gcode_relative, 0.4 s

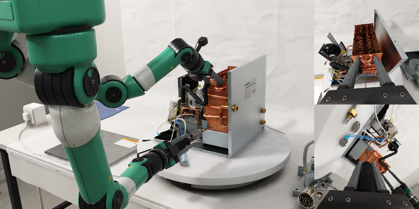R 484 23 180, 97 25 0, -15 56 81, 27. L 637 43 358, 79 21 -58, 26 -97 0, 42. Base. Camera -274 -864 689, 56 77 -30, 80 -60 -6

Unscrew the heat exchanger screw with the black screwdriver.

T1 G91 G1 X4.4 Y1.9 Z0.4 A-10.9 B-2.6 C0.2 S0.3
T2 G91 G1 X0.0 Y0.0 Z0.0 A0.0 B0.0 C0.0 S32.5
